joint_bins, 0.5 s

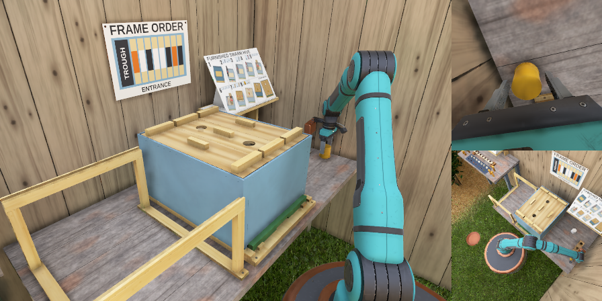R joints 66 36 88 0 56 -58, 415 -790 50, 0 0 -100, 14 99 0, 74. Base. Camera 95 644 716, 50 -75 -44, -83 -55 -1

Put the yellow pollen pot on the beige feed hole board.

128 128 128 127 128 129 113 128 128 128
